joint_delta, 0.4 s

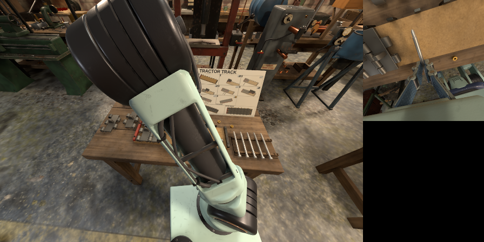R joints -64 30 -55 121 33 57 -3, 355 129 89, -20 2 -98, -16 -99 1, 8. Torso joints 359. Base. Camera -3 129 641, 64 -5 -77, -8 -100 0

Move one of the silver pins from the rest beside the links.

R368480517518520481623492 T501 B500500500
